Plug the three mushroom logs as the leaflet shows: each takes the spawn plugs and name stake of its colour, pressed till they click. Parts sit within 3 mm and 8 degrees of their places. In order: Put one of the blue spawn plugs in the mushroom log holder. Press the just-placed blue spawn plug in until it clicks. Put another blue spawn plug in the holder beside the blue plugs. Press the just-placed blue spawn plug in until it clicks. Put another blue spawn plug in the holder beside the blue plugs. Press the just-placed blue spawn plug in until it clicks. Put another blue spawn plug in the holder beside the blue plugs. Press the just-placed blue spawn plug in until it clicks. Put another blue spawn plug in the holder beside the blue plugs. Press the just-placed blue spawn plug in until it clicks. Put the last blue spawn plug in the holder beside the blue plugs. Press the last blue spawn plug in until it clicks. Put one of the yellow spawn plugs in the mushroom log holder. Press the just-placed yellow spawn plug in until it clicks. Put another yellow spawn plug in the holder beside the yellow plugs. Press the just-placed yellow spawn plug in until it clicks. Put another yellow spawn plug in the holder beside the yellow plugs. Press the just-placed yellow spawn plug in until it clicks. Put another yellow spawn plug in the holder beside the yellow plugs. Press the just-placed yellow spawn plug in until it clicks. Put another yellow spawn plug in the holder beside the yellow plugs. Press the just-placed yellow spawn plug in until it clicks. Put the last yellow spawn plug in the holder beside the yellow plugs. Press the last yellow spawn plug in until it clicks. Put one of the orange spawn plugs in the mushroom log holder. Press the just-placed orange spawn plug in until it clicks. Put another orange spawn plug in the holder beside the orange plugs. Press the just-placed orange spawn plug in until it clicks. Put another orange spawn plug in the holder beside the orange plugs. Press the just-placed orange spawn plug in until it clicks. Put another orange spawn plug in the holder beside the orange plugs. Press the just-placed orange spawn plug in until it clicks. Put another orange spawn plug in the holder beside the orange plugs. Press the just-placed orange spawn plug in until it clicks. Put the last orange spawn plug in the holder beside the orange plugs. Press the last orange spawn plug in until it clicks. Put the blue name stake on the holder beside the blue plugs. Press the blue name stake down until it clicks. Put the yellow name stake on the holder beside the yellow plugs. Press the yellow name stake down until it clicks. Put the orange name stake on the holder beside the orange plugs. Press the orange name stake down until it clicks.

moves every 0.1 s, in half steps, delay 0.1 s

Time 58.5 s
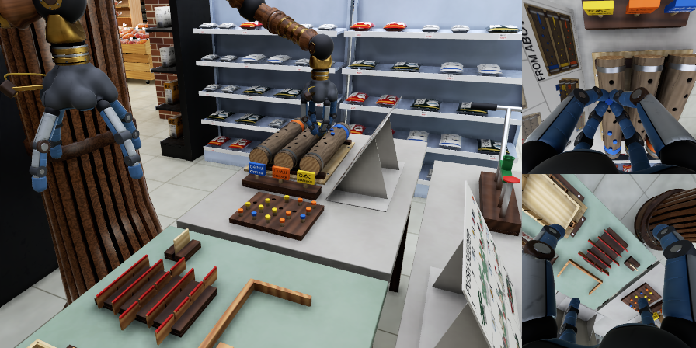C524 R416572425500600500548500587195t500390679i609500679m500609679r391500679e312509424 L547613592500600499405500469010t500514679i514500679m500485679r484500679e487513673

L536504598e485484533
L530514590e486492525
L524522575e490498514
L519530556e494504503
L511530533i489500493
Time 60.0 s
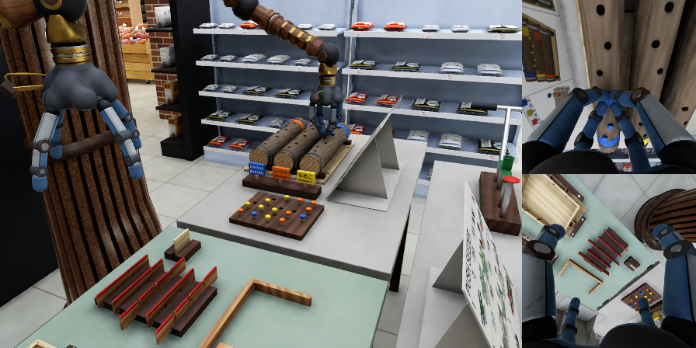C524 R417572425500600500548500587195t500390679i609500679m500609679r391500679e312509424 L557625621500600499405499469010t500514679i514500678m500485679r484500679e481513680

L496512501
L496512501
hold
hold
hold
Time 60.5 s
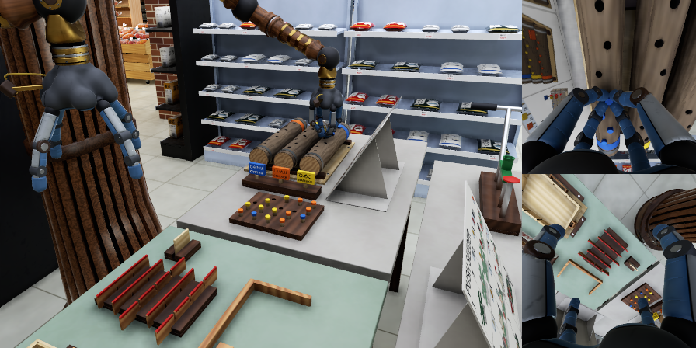C524 R416572425500600500548500587195t500390679i609500679m500609679r391500679e312509424 L557627621500600500405500469010t500514679i514500678m500485679r484500678e481514679

L498500498t500494497i492500496m499509495r509500495
L498496498t500498499i497500499m500503499r503500499
L498492500t500501500i501500500m500499500r499500500
L498488500t500501500i501500500m500499500r499500500
L498482500t500502499i502500499m500498499r498500499
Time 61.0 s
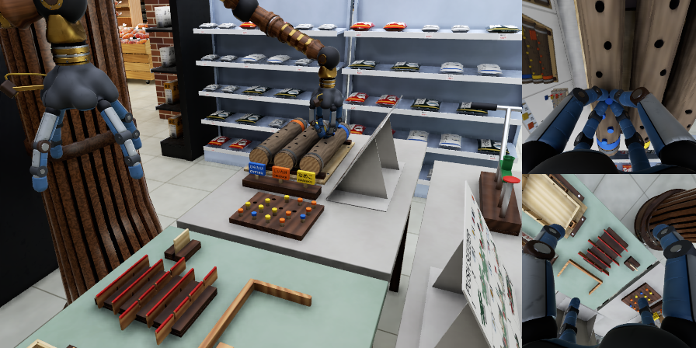C524 R417572425500600500548500588195t500390679i609500679m500609679r391500679e312509424 L557626621500600500405500469013t500516679i516500679m500483679r483500679e481514679

L498478500t500497498i497500498m500504498r504500498
L498480500t500492496i490500495m500511494r510500495e509488503
L498486502t500488495i484500492m500517492r516500492
Lt500501502i501500502m500499502r498500502
Lt500499503i500500503m500500503r500500503
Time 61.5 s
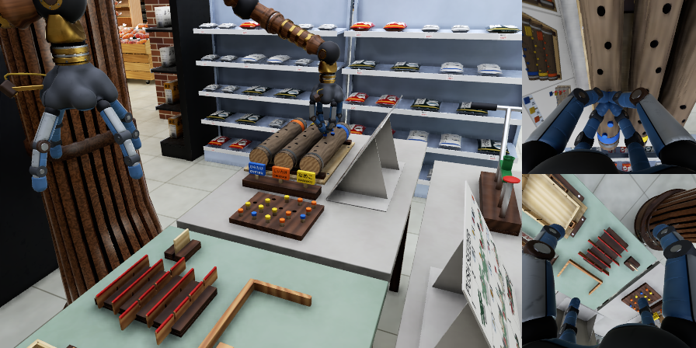C524 R416572425500600500548500587195t500390679i609500679m500609679r391500679e312509424 L557622621500600500405500469003t500511677i511500677m500489677r488500677e481512681

L498502500t500498502i498500502m500501502
L498502500t500495500i495500500m500505500r504500500
L498502500t500494499i493500499m500506499r506500499
L498504502m500507499r507500499
L498508500r507500499
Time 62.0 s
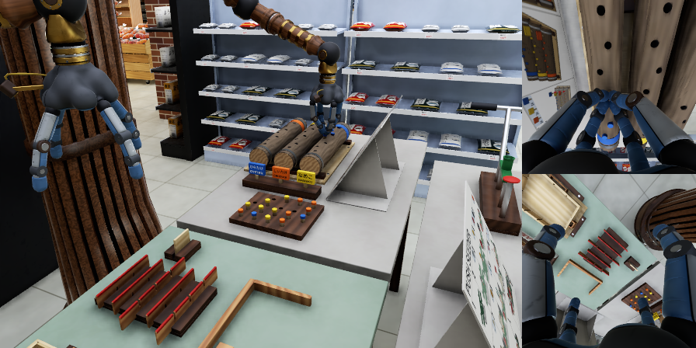C524 R416572425500600500548500587195t500390679i609500679m500609679r391500679e312509424 L557623621500600500405500469003t500511681i512500681m500488681r488500681e481512681

L498512500t500493496i491500495m500509495r507500496
L498514500t500491495i488500494m500511494r509500494
L498518500t500489495i486500493m500513493r511500493
L498522500
L498524500
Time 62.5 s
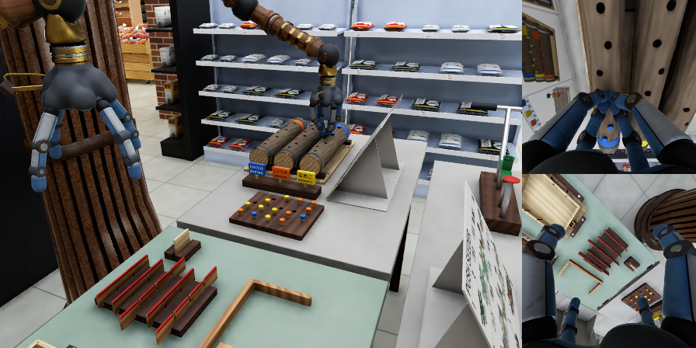C524 R416572425500600500548500587195t500390679i609500679m500609679r391500679e312509424 L557625621500600500405500469001t500510681i511499681m500489681r488500680e481513680

L498520500t500492496i489501495m501510495r509500496
Lt500490495i487501493m501513493r512500494
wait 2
L498500500
L498486498m501512493
L494470487t500496496i493501495m501506495r506501496e507486507
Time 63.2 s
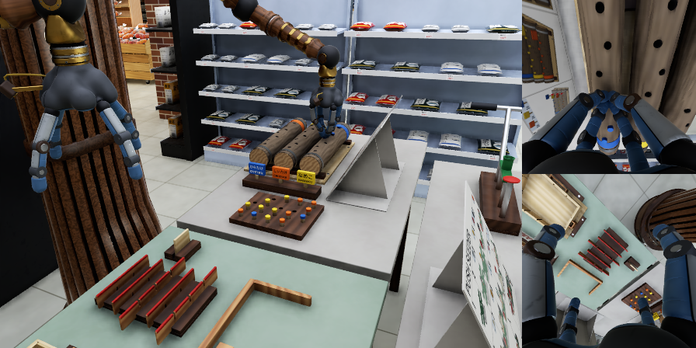C524 R417572425500600500548500587195t500390679i609500679m500609679r391500679e313509424 L557625621500600500405500469000t500509681i511499681m500489681r488499680e481514679

L489460469t500508499i505501497m500495497r495501498e512482502
L480466440t500515499i513501498m500488498r488501498e518494483
L472480411t500517501m500488499r488500499e523506464
L467494396t500509499i510500500e527514451
L469502394e525518443
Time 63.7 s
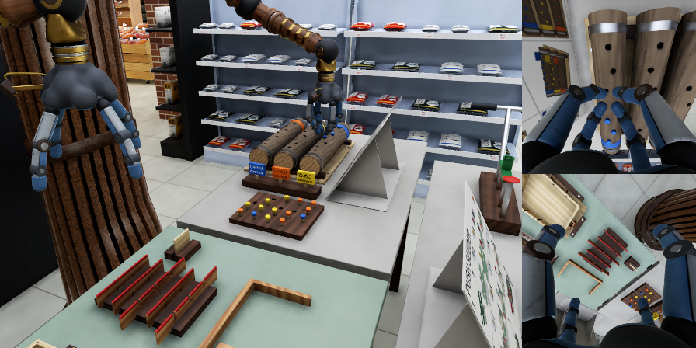C524 R416572425500600500548500587195t500390679i609500679m500609679r391500679e312509424 L552619602500600500405500469028t500526680i522500679m500478678r477500678e486513675

L469508396e525522437
L467512396e524522433
L468514398e523522430
L468514400e521520428
L471516403e519520426
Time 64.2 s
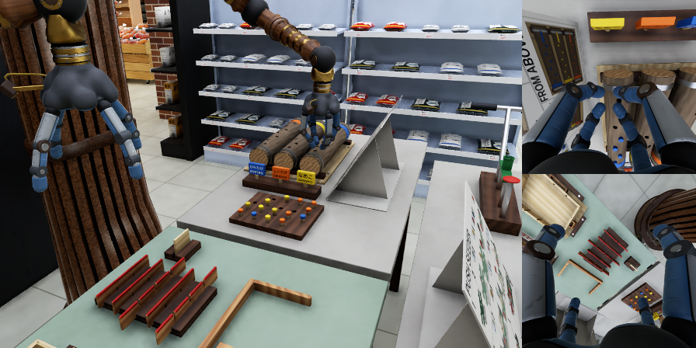C524 R416572425500600500548500588195t500390679i609500679m500609679r391500679e312509424 L544622574499600500405499469029t500525679i524500679m500476679r476500679e492518657

L474514411e515518429
L476512423e512514435
L477512431e509512442
L478512423e509512432
L474516411e507512418
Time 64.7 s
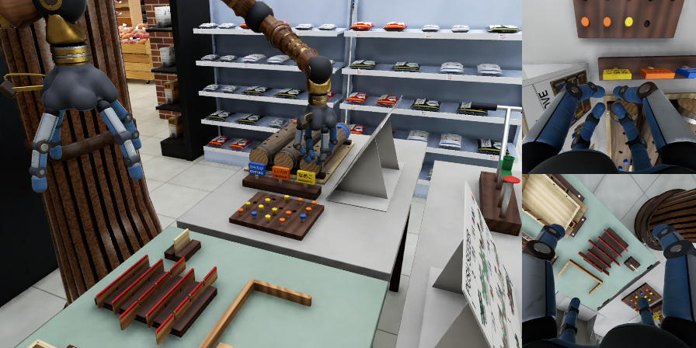C524 R416572425500600500548500588195t500390679i609500679m500609679r391500679e312509424 L539626551499600500405499469029t500525679i524500679m500476679r476500679e495522640

L470516401e506510410
L470516399e505508404
L470518397e501506401
L468518398e496504397
L468518400e492502396
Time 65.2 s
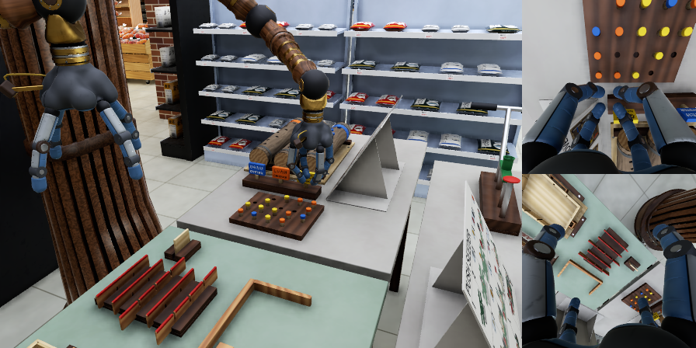C524 R416572425500600500548500587195t500390679i609500679m500609679r391500679e312509424 L532631525499600500405499469029t500525679i524500679m500476679r476500679e496524619

L471516405e488500399
L475516417e485496405
L479514430e483494418
L486510450
L489508467
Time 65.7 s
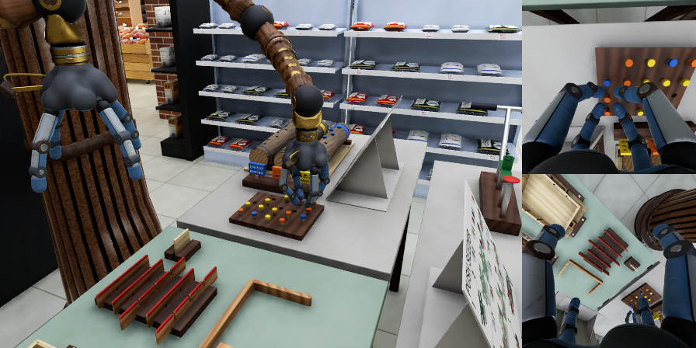C524 R416572425500600500548500588195t500390679i609500679m500609679r391500679e312509424 L525636501499600501405500469029t500525679i524500679m500476679r476500679e493523590

L494510487
L498512498
L501508504
hold
hold
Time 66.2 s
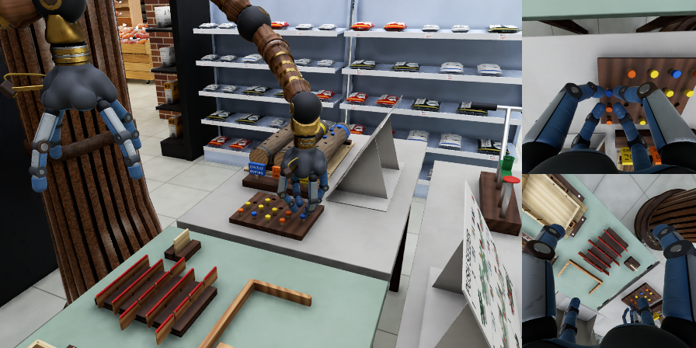C524 R416572425500600500548500588195t500390679i609500679m500609679r391500679e312509424 L524639498500600500405500469029t500525679i524500679m500476679r476500679e491524587

hold
hold
hold
L501498506
hold
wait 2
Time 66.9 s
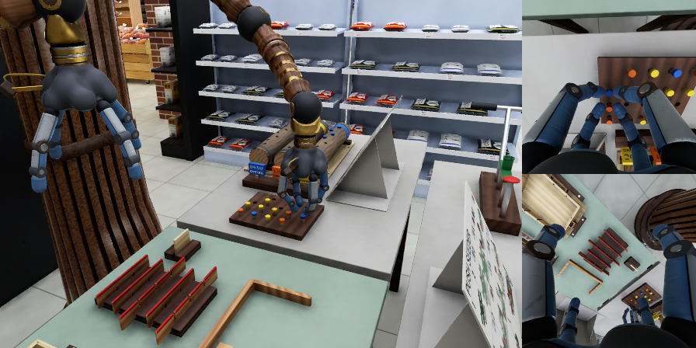C524 R416572425500600500548500587195t500390679i609500679m500609679r391500679e312509424 L525639499500600500405500469029t500525679i524500679m500476679r476500679e491524588

L499508504t500498499i498500499m500502499r502500499
L499520506t500495498i494500497m500506497r506500497
L499528506t500499500i499500500m500501500r501500500
L501528504t500498499i496500498m500504498r504500498
L499520504t500498501i499500502m500501502r501500502
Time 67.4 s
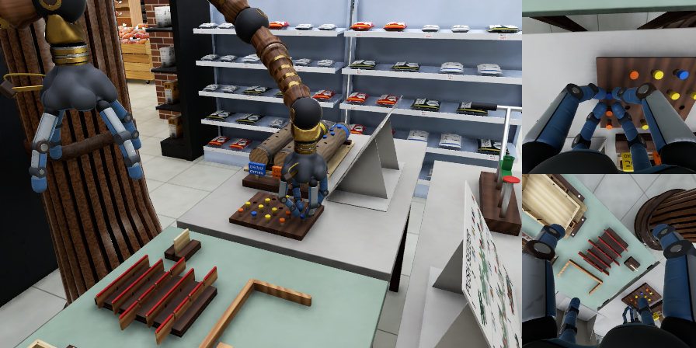C524 R416572425500600500548500587195t500390679i609500679m500609679r391500679e312509424 L525645499500600500405500469023t500522678i521500677m500479677r479500677e489525585

L498510502t500497501i498500501
L498504502t500497501i498500502m500501502r501500502
Lt500496500i496500500m500504500r504500500
Lt500495500i495500500m500505500r505500500
Lt500495500i495500500m500505500r505500500
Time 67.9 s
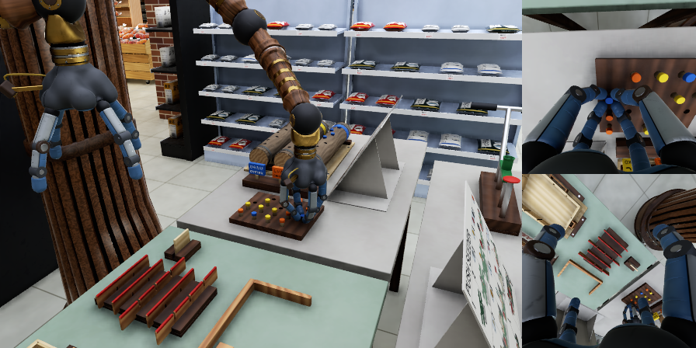C524 R416572425500600500548500588195t500390679i609500679m500609679r391500679e312509424 L525646499500600500405500469014t500516679i517500679m500483679r482500679e488526584

Lt500495500i495500500m500505500r505500500
L499494504t500499499i498500499m500503499r502500499
L499482504t500496497i494500496m500507496r506500496
L501468504t500493495i489500493m500512492r511500493e516488510
L501458506t500491495i488500493m500513492r512500493e521486515
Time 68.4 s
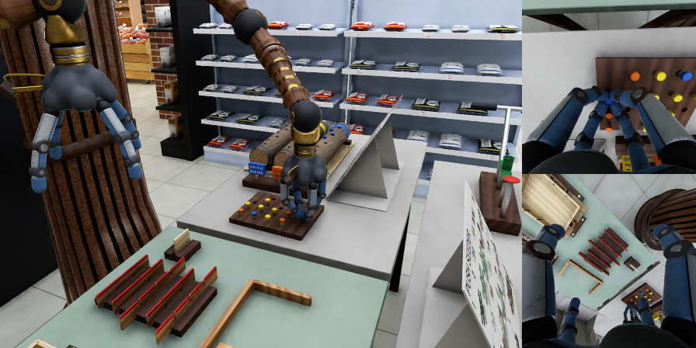C524 R416572425500600500548500587195t500390679i609500679m500609679r391500679e312509424 L525643499500600500405500469011t500515679i515500679m500485679r485500679e490525586

L503452518e522488527
L511448541e525492553
L519448566e528494575
L523452583e524494587
L527454593e520494590
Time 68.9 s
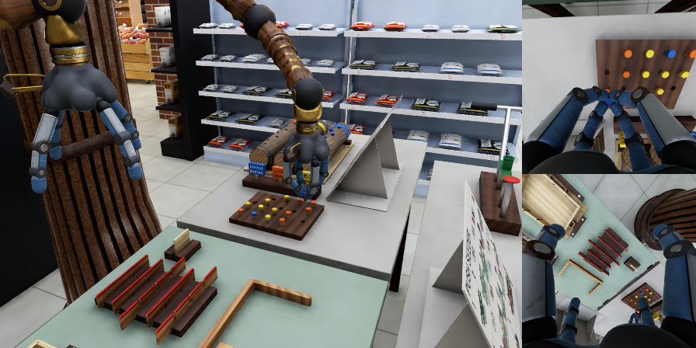C524 R416572425500600500548500588195t500390679i609500679m500609679r391500679e312509424 L528631509501600499405500469010t500515679i515500679m500485679r485500678e495523600

L527456597e514492589
L528460599e509490586
L530464599e507488582
L530468601e503486581
L528472603e498486579
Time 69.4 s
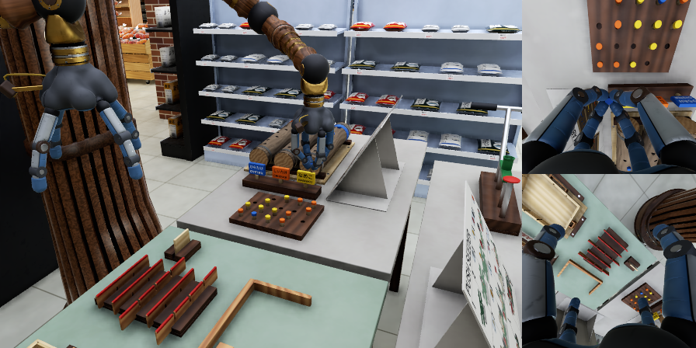C524 R416572425500600500548500587195t500390679i609500679m500609679r391500679e312509424 L535620535501600499405500469010t500515679i515500679m500485679r485500678e498521627

L530476603e496486576
L531480604e493486572
L531482604e491484570
L528486603e488484567
L530490603e486484563
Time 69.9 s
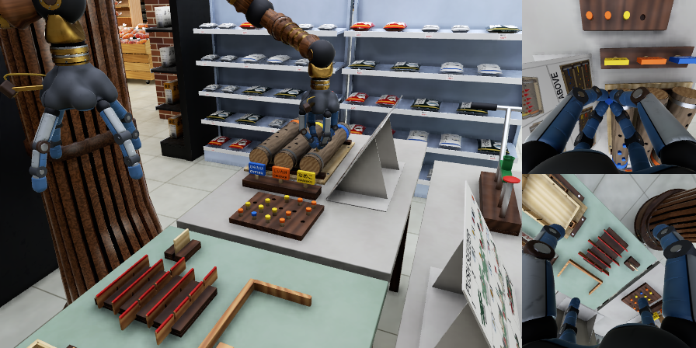C524 R416572425500600500548500587195t500390679i609500679m500609679r391500679e312509424 L544614566500600499405500469010t500515679i515500679m500485679r485500678e494517655

L531492604e485484559
L529496605e482484555
L528498603e482484551
L530504601e483486545
L527512595e484492537
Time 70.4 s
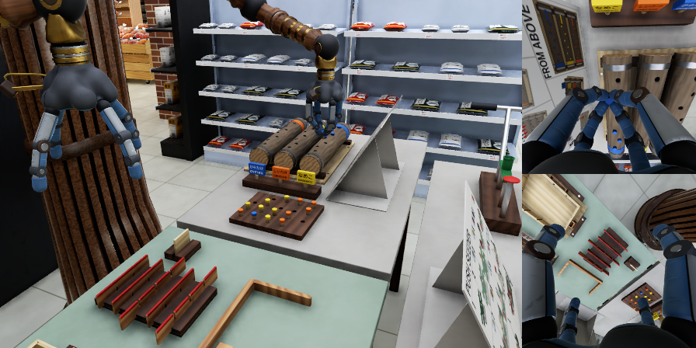C524 R416572425500600500548500587195t500390679i609500679m500609679r391500679e312509424 L552614594500600499405500469010t500515679i515500679m500485679r485500678e488513671

L523518583502500500500e484496527
L518526564e488502512
L511532543e494506501
L503528520
L499518506
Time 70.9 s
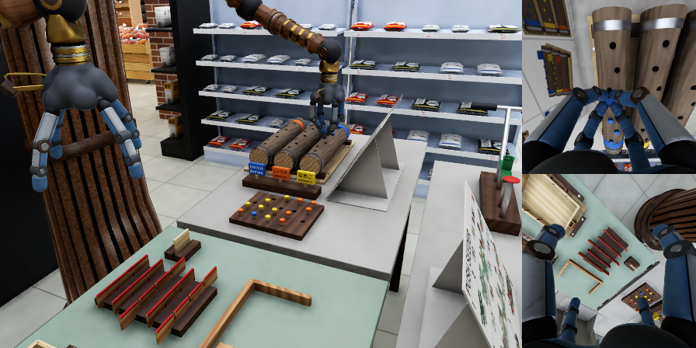C524 R416572425500600500548500587195t500390679i609500679m500609679r391500679e312509424 L556620609500600500405500469010t500515679i515500679m500485679r485500678e485513676

hold
hold
hold
Li489501494m501511494
hold
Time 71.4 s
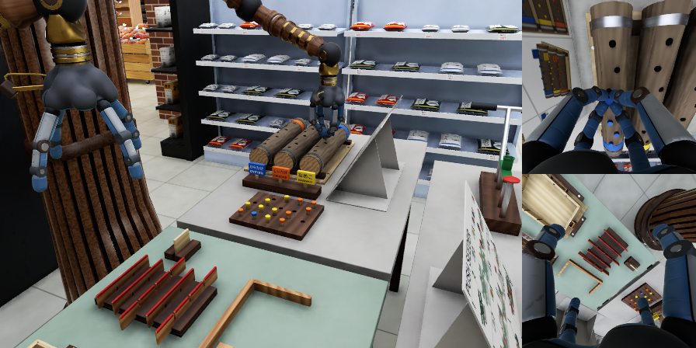C524 R416572425500600500548500588195t500390679i609500679m500609679r391500679e312509424 L556622609500600500405500469010t500515679i515500679m500485679r485500678e485514675

hold
L498500498
hold
hold
L498498500
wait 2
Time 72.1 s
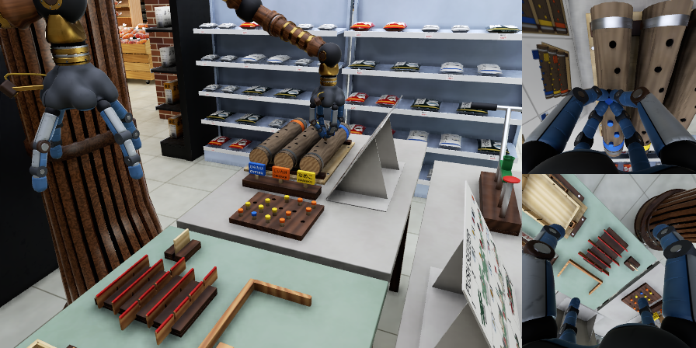C524 R416572425500600500548500587195t500390679i609500679m500609679r391500679e312509424 L556622608500600500405500469010t500515679i515500679m500485679r485500678e485514675

L498504500
L498514500
L498518500
L498516500
L498514502
L496512501i488500494m500511494r510501495
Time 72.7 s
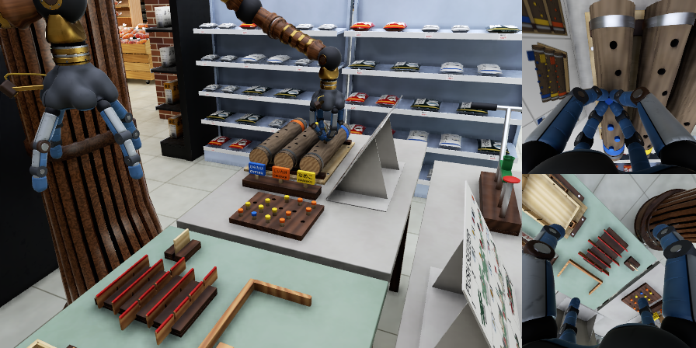C524 R417572425500600500548500588195t500390679i609500679m500609679r391500679e312509424 L556626608500600500405500469010t500515679i515501679m500485679r485500678e484516673

L498508500
L498506500
hold
hold
L498498500t500492496i490500494m500510495r509500495
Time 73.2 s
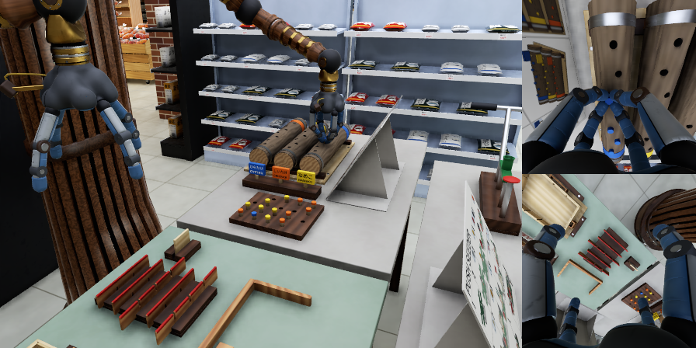C524 R416572425500600500548500588195t500390679i609500679m500609679r391500679e312509424 L556627608500600500405500469010t500515679i515500679m500485679r485500678e484517672

L498496500t500497499i495500498m500505498r504500498
L498492500t500501500i501500500m500499500r499500500
L498486500
L498480500t500502499i502500499m500499499r499500499
L498478502t500497498i496500498m500504498r503500498
L498482502t500494497i491500496m500509496r508500496e507488503
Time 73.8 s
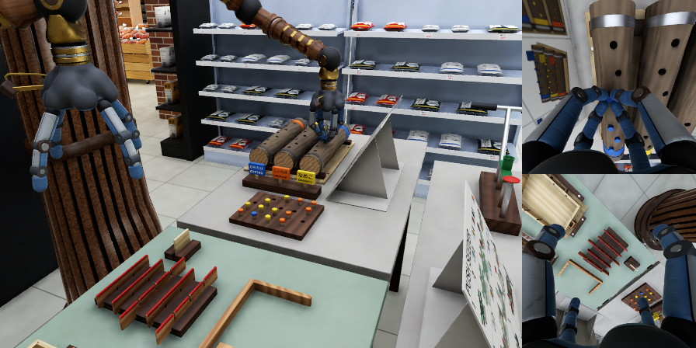C524 R417572425500600500548500587195t500390679i609500679m500609679r391500679e312509424 L556625608500600500405500469013t500516679i516500679m500484679r483500679e484516673

L498486500t500490496i486500493m500513493r513500494
Lt500499502i499500502m500501502r501500502
L498500500t500499502i499500502m500501502r500500502
Lt500498502i498500502r502500502
L498502500t500495500i495500500m500505500r505500500
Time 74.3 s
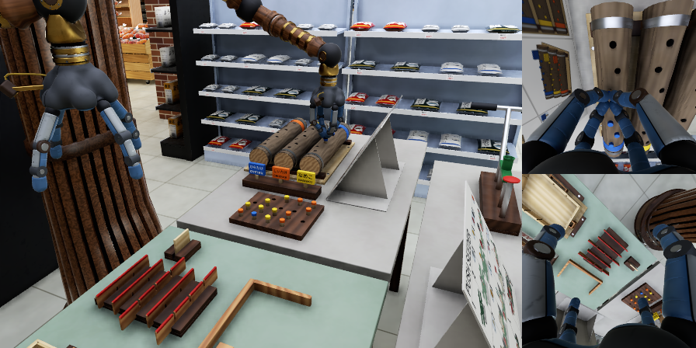C524 R416572425500600500548500587195t500390679i609500679m500609679r391500679e312509424 L556623608500600500405500469006t500513679i512500679m500487679r487500679e485514674

L498502500t500494499i494500499m500506499r506500499
L498504500i495500499m500505499
L498508502t500493497i491500496m500508496r508500496
L498512502t500493496i491500495r509500496
L498514500t500491495i488500493m501511493r511500494
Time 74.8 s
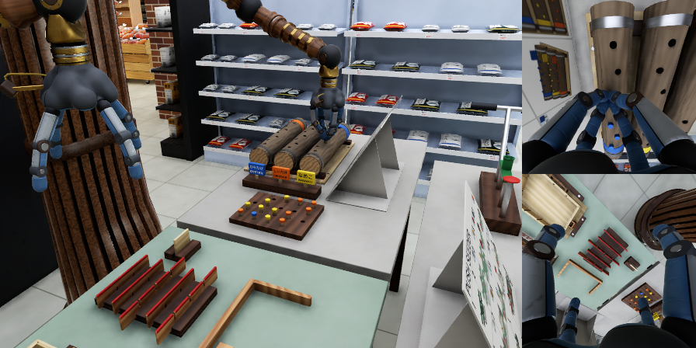C524 R416572425500600500548500587195t500390679i609500679m500609679r391500679e312509424 L556624608500600500405500469002t500511681i511499681m499488681r488500680e484515674

L496516501t500487493i482501489m501518490r518500490
L496522503t500484491i477501486m500522487r522500487
L498524502
L498520500
hold
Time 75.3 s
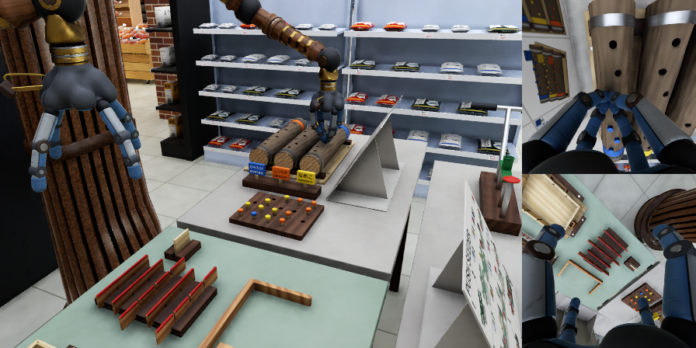C524 R416572425500600500548500588195t500390679i609500679m500609679r391500679e312509424 L556626608500600500405500469000t500510680i510500680m499490680r489500680e484516672

hold
L498502500
L498488498t500485491i479501487m501520487r521500487
L493474491t500492494i487501491m501513491r513500491e504488510
L483464480t500506498i502501496m501498496r498500496e506486509
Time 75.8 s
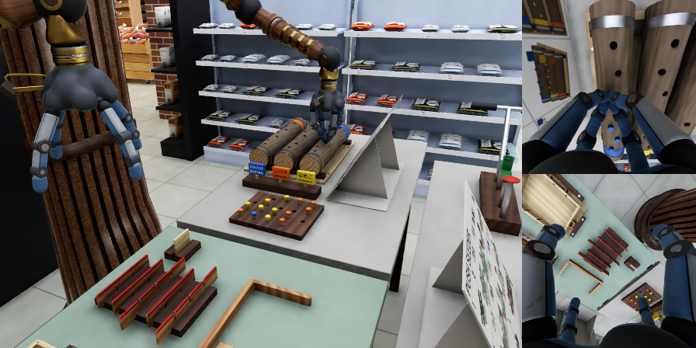C524 R417572425500600500548500588195t500390679i609500679m500609679r391500679e312509424 L556624607500600500405500469001t500510680i510499680m500489680r489500680e484515674

L467470457t500516501i513501499m500488499r488500499e505496495
L451482433t500514500i513500500m500487500r487500500e505508481
L442494418t500509500i511500501e507516470
L444502414t500502499e508520462
L444506414e508522458
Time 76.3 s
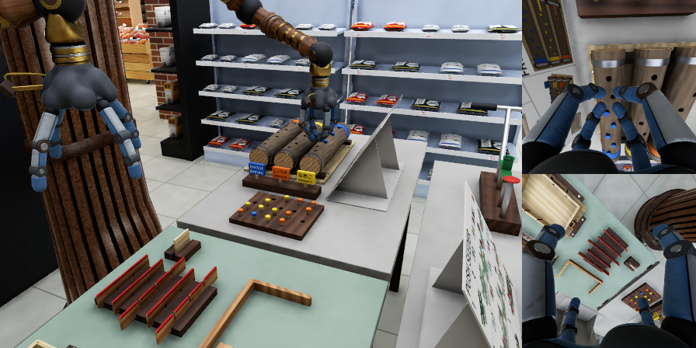C524 R416572425500600500548500587195t500390679i609500679m500609679r391500679e312509424 L545620592500600500405500469027t500524679i523500679m500477679r477500679e485516672

L442510414e505524455
L440512416e504526451
L440514416e506526448
L442514416e505526444
L442516416498500500500e503528441
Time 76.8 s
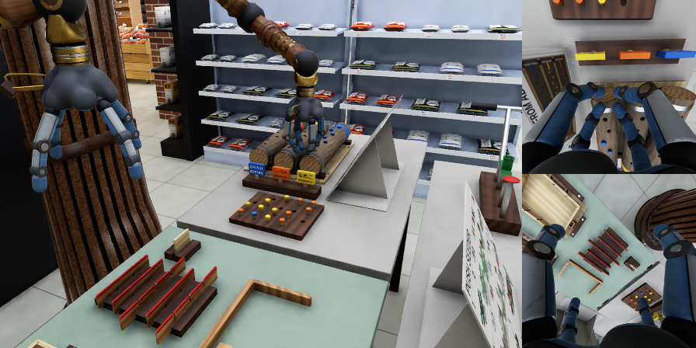C524 R416572425500600500548500588195t500390679i609500679m500609679r391500679e312509424 L529624565500600500405500469029t500524679i524500679m500476679r476500679e487524656

L443516418e503526439
L443516418e500526435
L444514418e499524431
L442516416e499522429
L442516416e496522426
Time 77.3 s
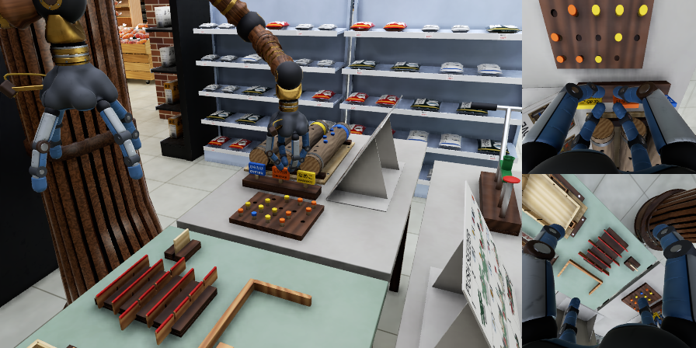C524 R416572425500600500548500587195t500390679i609500679m500609679r391500679e312509424 L514628542500600500405500469029t500524679i524500679m500476679r476500679e487531639

L440516416e494520424
L443516418e492518424
L443518418e490516423
L445516420e489514421
L447516423e488510423
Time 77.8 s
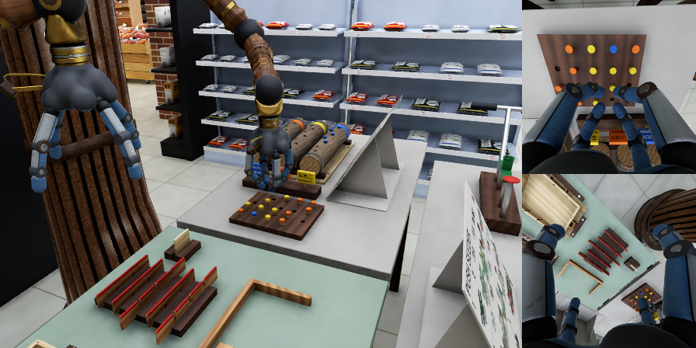C524 R416572425500600500548500587195t500390679i609500679m500609679r391500679e312509424 L498633518500600501405500469029t500524679i524500679m500476679r476500679e485536618

L455514434e487506433
L461510447e487504443
L472510464e490504459
L482508478
L493510491
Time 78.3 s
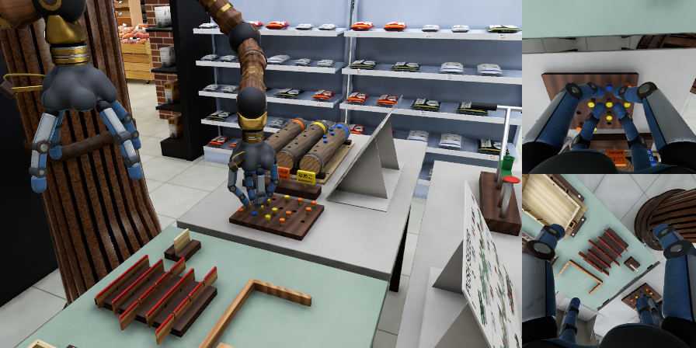C524 R416572425500600500548500588195t500390679i609500679m500609679r391500679e312509424 L490637505500600501405500469029t500524679i524500679m500476679r476500679e483537605

L498512500
hold
hold
L498498502
hold
hold
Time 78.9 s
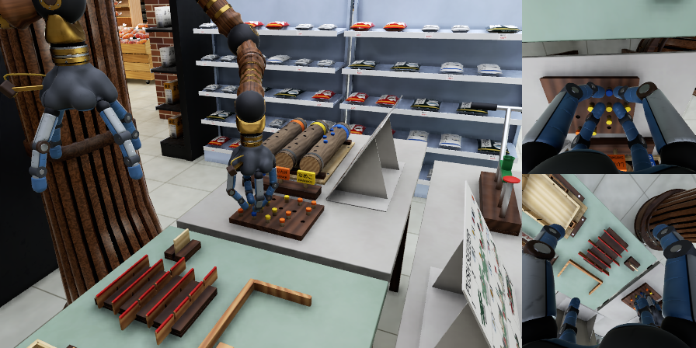C524 R416572425500600500548500587195t500390679i609500679m500609679r391500679e312509424 L489639504500600500405500469029t500524679i524500679m500476679r476500679e482538604

hold
hold
L501498504
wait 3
L501510504t500498499i498500499m500503499r503500499
L501524506t500495498i493500497m500507497r507500497
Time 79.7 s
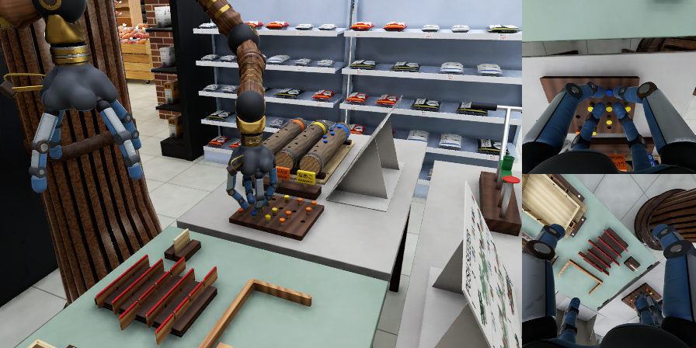C524 R416572425500600500548500587195t500390679i609500679m500609679r391500679e312509424 L490640504500600500405500469028t500524679i524500679m500476679r476500679e481538604

L499530504t500499499i498500499m500502499r502500499
L498528502t500497499i495500498m500505498r504500498
L498520502t500498502i499500502m500501502r501500502
L501510504e503496491
Lt500497501i499500502m500502502r501500502
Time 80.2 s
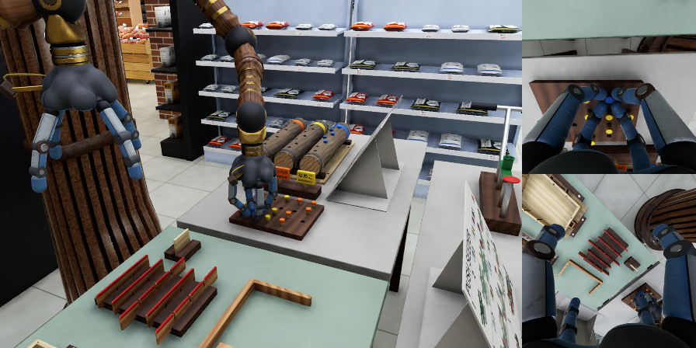C524 R416572425500600500548500587195t500390679i609500679m500609679r391500679e312509424 L490646504500600500405500469019t500520678i519500678m500481678r481500678e479539602

L501500504t500495500i496500500m500505500r504500500
Lt500494500i495500500m500506500r505500500
L498498502t500495500i495500500m500506500r505500500
Lt500500499i495500500m500501499r503500500
Lt500496497i495500497m500506496r505500497
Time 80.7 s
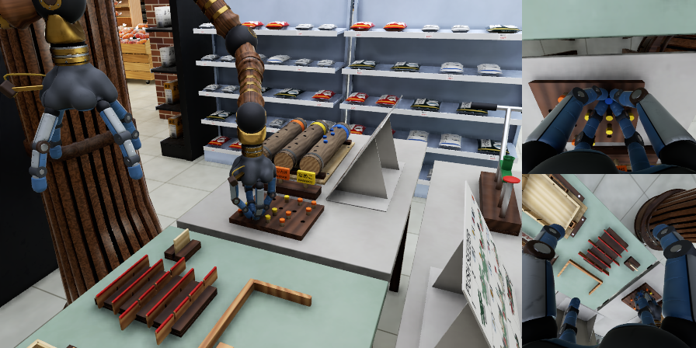C524 R416572425500600500548500588195t500390679i609500679m500609679r391500679e312509424 L490646504500600500405500469012t500515680i516500680m500484681r484500680e480539602

L498492502t500493496i491500494m500511493r509500494
L498478502t500490495i488500492m500514492r513500492
L501466504
L501464506
L509470517
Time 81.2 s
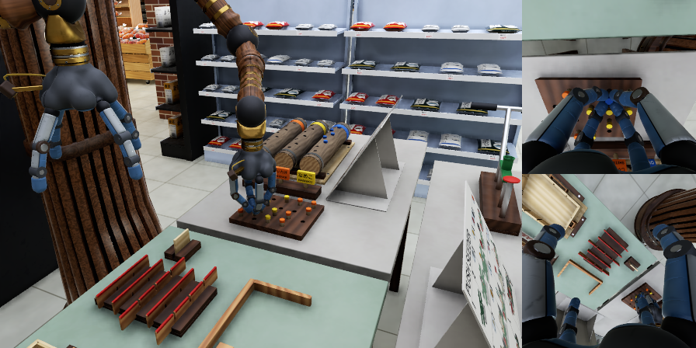C524 R416572425500600500548500587195t500390679i609500679m500609679r391500679e312509424 L490641505500600500405500469010t500515679i515500679m500485679r485500679e481538604

L522476537m500513493e515492532
L536476561e519490554
L547474582e517490570
L555472591e516488578
L555470595e514484579
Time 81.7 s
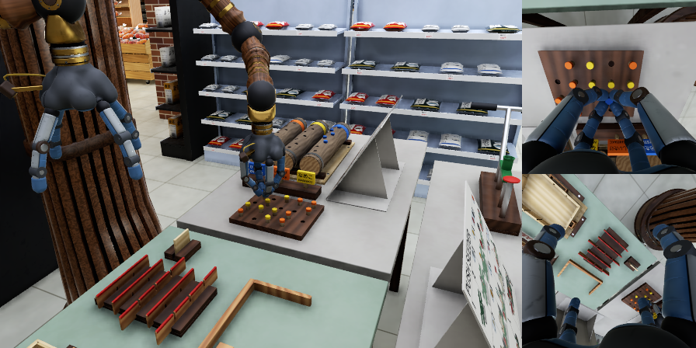C524 R416572425500600500548500588195t500390679i609500679m500609679r391500679e312509424 L500634521500600499405500469010t500515679i515500679m500485679r485500679e485536622

L555470595e514480577
L555472593e512478573
L555474593e509476569
L557472592e509472567
L555472593e506472566
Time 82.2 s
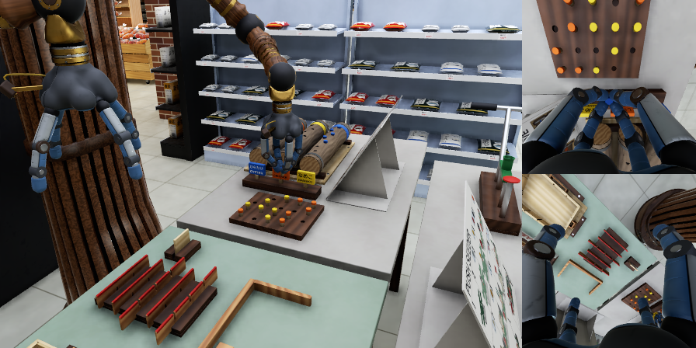C524 R416572425500600500548500587195t500390679i609500679m500609679r391500679e312509424 L513627544500600499405500469010t500515679i515500679m500485679r485500679e486532640

L555474591e506472562
L549476581e504474552
L539480569e502478540
L539480565e502478538
L544478572e501474542
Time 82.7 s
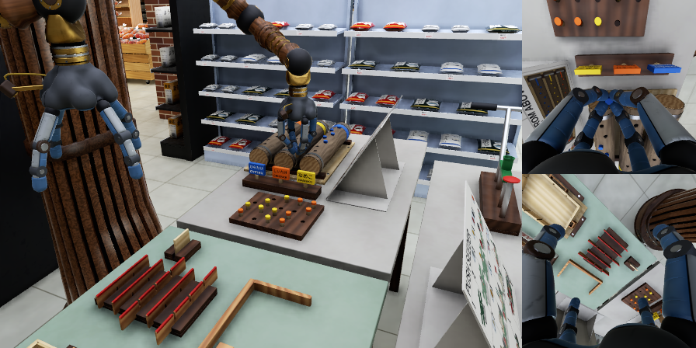C524 R416572425500600500548500588195t500390679i609500679m500609679r391500679e312509424 L527620567500600499405500469010t500515679i515500679m500485679r485500679e486523660

L550478583e499472547
L553480591e497470547
L555486595e497472543
L555494591e495476535
L546508576e496486523
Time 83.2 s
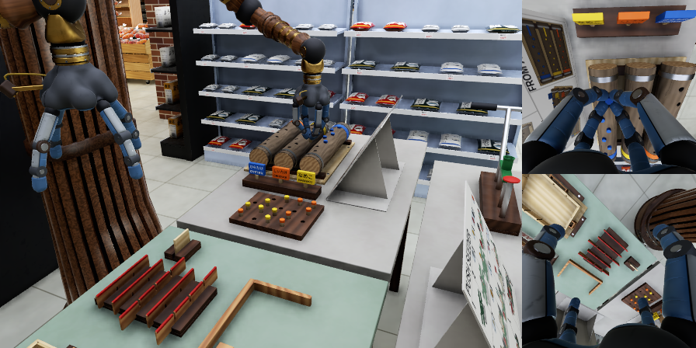C524 R416572425500600500548500587195t500390679i609500679m500609679r391500679e312509424 L542616591500600499405500469010t500515679i515500679m500485679r485500679e484516674

L533522556
L517528534
L506524515
L501516506
hold
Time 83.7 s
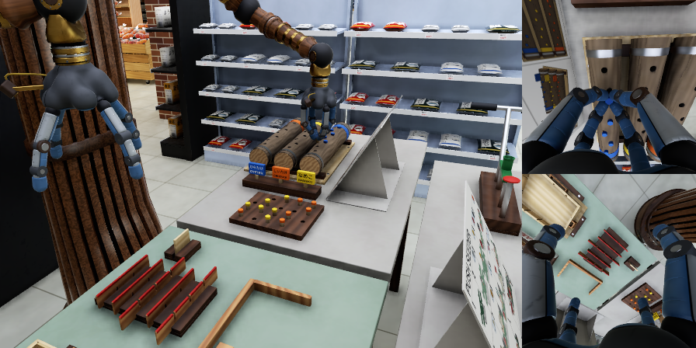C524 R417572425500600500548500587195t500390679i609500679m500609679r391500679e312509424 L547622600499600499405499469010t500515679i515500679m500485679r485500679e483516675

hold
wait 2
L498498500
L498498498
hold
hold
